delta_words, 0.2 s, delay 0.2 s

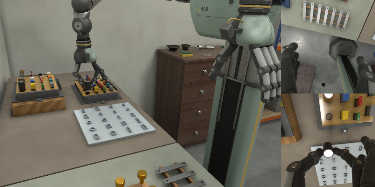R -218 323 944, 4 100 1, 91 -4 41, 19, tips 0 -19 144, 23 78 145, 0 18 146, -23 79 145. L 228 161 492, 1 100 0, -55 1 84, 126, tips 0 76 145, 23 -74 147, 0 -74 147, -23 -74 147. Base. Camera 433, 1 37 93, 100 -3 0

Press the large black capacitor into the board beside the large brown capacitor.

R left 20 down 19 away 70 tipaway 0 close 15t500513495i500500500m500481492r500500500 L right 0 tipaway 0 B500500500
